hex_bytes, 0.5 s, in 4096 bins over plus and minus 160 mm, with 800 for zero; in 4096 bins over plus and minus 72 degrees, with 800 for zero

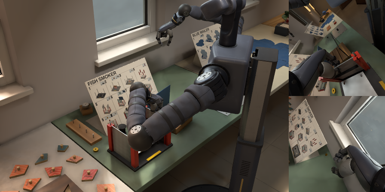R 109 730 1760, 0 100 0, -98 0 18, 22, tips 15 28 125, 24 65 125, 6 66 126, -10 40 66, -22 39 60. L 46 907 1297, 1 100 8, -67 6 -74, 0, tips 15 -40 124, 24 -52 126, 6 -54 125, -10 -43 56, -22 -41 51. Base. Camera 1062, -1 53 85, 100 1 0

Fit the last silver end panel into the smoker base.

800800800800800800C528008008008008008008008008008008008008008008007FC80280C800800800E5F7D492B85182572183080E74B82E80180880E800800800800800800
